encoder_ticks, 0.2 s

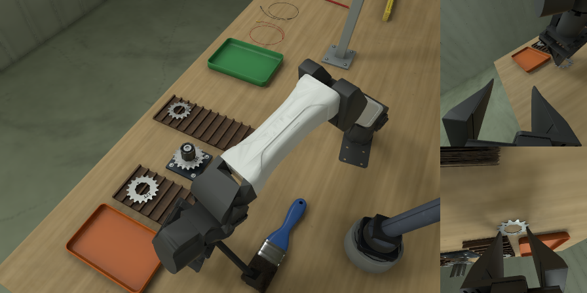R joints 63 51 57 60 117 63, 329 137 14, 50 -3 -87, 6 100 0, 48. L joints -62 -13 160 22 15 67, 282 344 108, 88 -41 -26, -48 -69 -55, 75. Camera 188 340 665, 23 -57 -79, -93 -37 -1
2766,2627,2691,2728,3380,2770,48,1343,1899,3869,2295,2221,2815,75

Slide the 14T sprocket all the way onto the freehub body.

2769,2627,2689,2738,3383,2771,45,1343,1899,3869,2295,2221,2815,75
